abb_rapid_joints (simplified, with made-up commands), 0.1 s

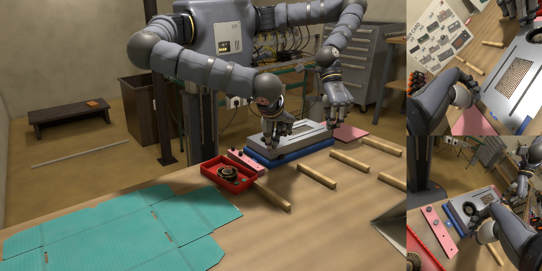R joints 88 38 -104 82 129 -67 -85, 509 -135 74, -1 0 -100, -44 90 0, 4, tips 14 35 124, 24 54 125, 6 54 125, -10 41 57, -21 40 52. L joints 101 43 -122 116 48 -44 70, 515 120 73, 0 0 -100, -90 43 0, 4, tips 15 -37 124, 24 -55 125, 6 -55 125, -10 -41 57, -21 -40 52. Torso joints 717. Base. Camera 1061 -686 468, -78 46 -43, 53 85 -4
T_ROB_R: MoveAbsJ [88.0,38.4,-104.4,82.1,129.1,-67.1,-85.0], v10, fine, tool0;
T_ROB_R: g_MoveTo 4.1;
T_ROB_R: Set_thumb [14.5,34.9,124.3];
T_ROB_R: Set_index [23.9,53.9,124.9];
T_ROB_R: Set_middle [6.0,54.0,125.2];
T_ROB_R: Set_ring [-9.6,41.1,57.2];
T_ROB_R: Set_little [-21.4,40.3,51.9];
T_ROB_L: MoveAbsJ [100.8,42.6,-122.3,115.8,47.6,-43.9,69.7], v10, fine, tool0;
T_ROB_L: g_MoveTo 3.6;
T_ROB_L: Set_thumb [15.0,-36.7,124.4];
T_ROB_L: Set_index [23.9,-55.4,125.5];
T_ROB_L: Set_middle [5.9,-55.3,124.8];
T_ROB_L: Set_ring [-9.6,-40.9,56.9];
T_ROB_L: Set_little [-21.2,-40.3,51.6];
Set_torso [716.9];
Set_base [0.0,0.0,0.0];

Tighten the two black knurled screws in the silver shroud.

T_ROB_R: MoveAbsJ [89.1,43.3,-106.0,89.6,125.7,-55.4,-69.5], v300, fine, tool0;
T_ROB_R: g_MoveTo 0.0;
T_ROB_R: Set_thumb [16.0,47.3,120.5];
T_ROB_R: Set_index [22.3,50.0,123.9];
T_ROB_R: Set_middle [5.7,47.8,122.2];
T_ROB_R: Set_ring [-10.6,42.0,56.4];
T_ROB_R: Set_little [-21.0,40.4,51.9];
T_ROB_L: MoveAbsJ [106.0,41.9,-129.4,112.2,60.3,-28.5,46.7], v300, fine, tool0;
T_ROB_L: g_MoveTo 0.0;
T_ROB_L: Set_thumb [16.2,-49.3,120.4];
T_ROB_L: Set_index [22.4,-49.2,123.3];
T_ROB_L: Set_middle [6.3,-51.2,122.9];
T_ROB_L: Set_ring [-10.5,-41.6,56.4];
T_ROB_L: Set_little [-21.2,-41.3,50.6];
